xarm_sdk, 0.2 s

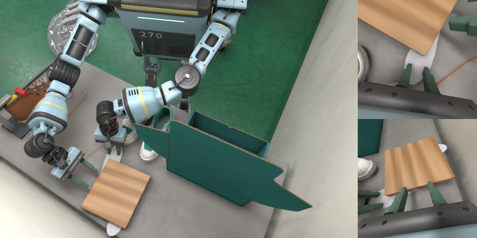R 672 -200 878, 23 67 -70, 94 -33 -1, 50. L 546 -150 838, 31 0 -95, 2 -100 0, 28. Base. Camera 879 130 1747, -50 -3 -87, -11 99 3
right.set_servo_cartesian([671.5, -199.8, 878.2, -179.4, -45.2, 70.1])
right.set_gripper_position(385)
left.set_servo_cartesian([546.4, -149.7, 838.1, 179.8, -18.1, 1.0])
left.set_gripper_position(217)
base.move(0.0, 0.0, 0.0)

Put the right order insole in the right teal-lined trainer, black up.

right.set_servo_cartesian([674.3, -209.9, 858.3, -180.2, -46.7, 73.6])
left.set_servo_cartesian([545.9, -149.5, 830.3, 179.8, -17.7, 1.1])
base.move(0.0, -0.1, 0.0)
